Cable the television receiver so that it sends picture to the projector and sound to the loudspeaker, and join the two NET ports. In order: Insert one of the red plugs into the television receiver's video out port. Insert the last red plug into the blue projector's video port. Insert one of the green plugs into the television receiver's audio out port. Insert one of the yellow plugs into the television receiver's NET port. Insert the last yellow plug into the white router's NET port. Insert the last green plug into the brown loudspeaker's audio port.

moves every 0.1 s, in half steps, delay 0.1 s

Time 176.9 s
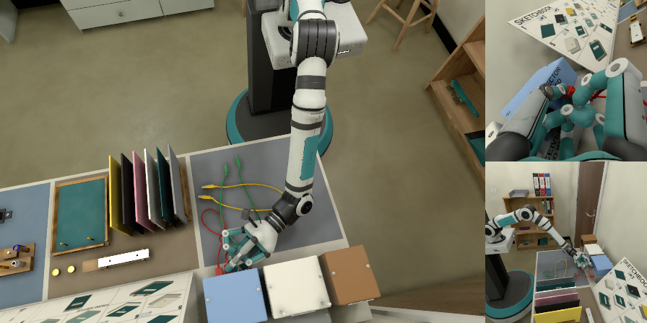C566 R483711267427507432506600503007t500491648i526492608m507511648r495511648l520507593e534633380

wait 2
R499498502
R500498500
hold
R500498500500498500500
hold
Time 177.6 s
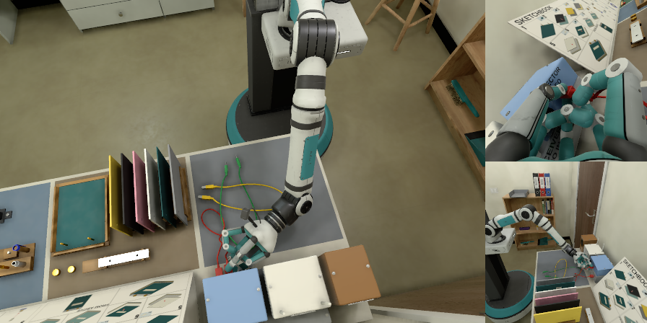C566 R483711267428507431506600504007t500491648i526492608m506511648r494511648l520507593e534633380

hold
Rt500504496m502502499r497503500
Rt500489500m505506500r495506500
Rm505506500r495506500
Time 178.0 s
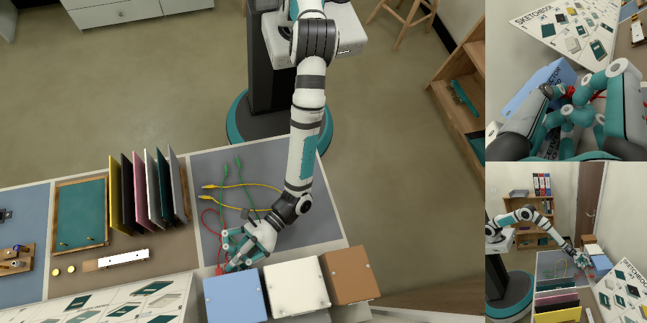C566 R483711267428507431506600504012t500488647i526492608m508513647r493513647l520507593e534633380

Rt500489499m505506500r495506500
Rt500488498m504506501r494506500
Rt500487500m502503501r493507501
Rm500501501r490509503
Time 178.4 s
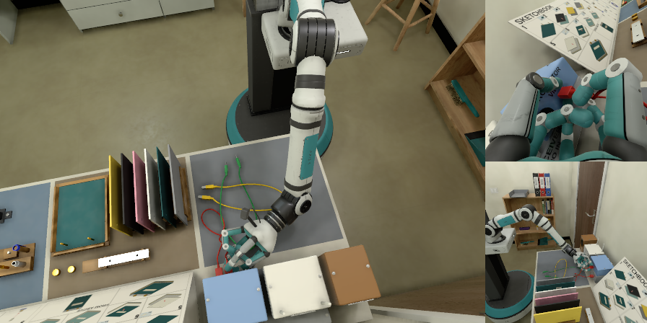C566 R483711267428507431506600504031t500472646i526492608m513520648r491517645l520507593e534633380

Rt500496502r487510505
Rr488506505
Rr489502504
Rr490498503
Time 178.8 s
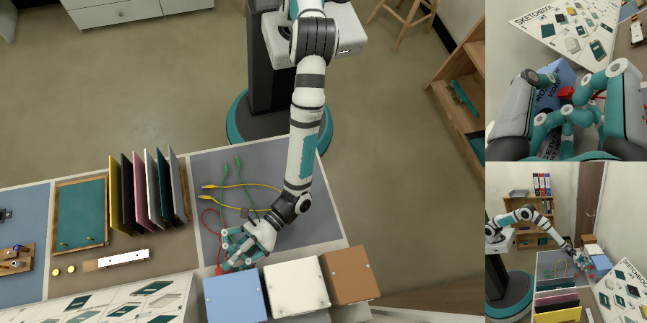C566 R482711267428507431506600504036t500468648i526492608m512519648r489520647l520507593e533632381

Rr491496503
R502496499r490496503
R514492510r489498503
R525490521499500498500r487501503
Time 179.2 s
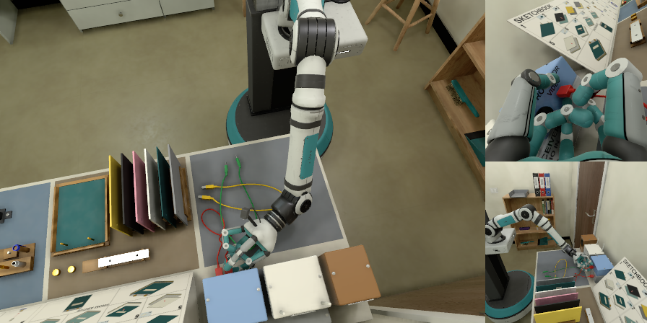C566 R484711268428508431506600504034t500468648i526492608m512519648r488516649l520507593e534632381

R528488533499500489500r489505503
R522484541501500482500r495508502
R512478545503500474500t500500499m501500499r505504498
R506478545505500466500t500501499r507501497
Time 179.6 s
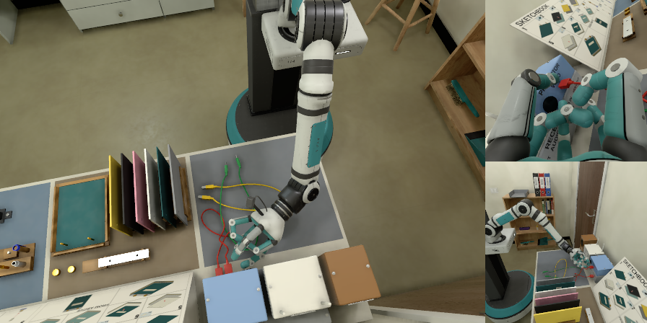C566 R488709275429515431516599505041t500468648i526492608m512519648r479521651l520507593e536624384

R505476543506500464500r506499497
R505478543505500466500m501501499r503499498
R506480539504500470500
R504484530504500476500
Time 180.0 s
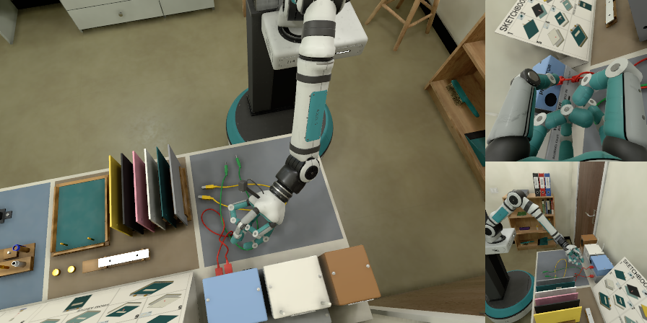C566 R490705284436535432541591508037t500469647i526492608m513519647r486520648l520507593e535609395

R502490517504500487500m501500500
R500496506502500494500
hold
hold
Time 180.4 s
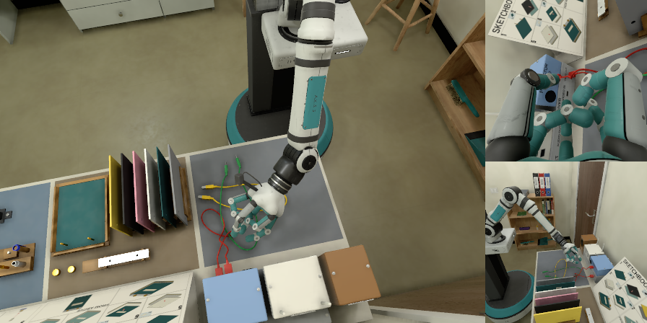C566 R490703287440542432549587510037t500469647i526492608m514520647r486520647l520507593e535604401

hold
hold
R498498501
R498500501
R498500501
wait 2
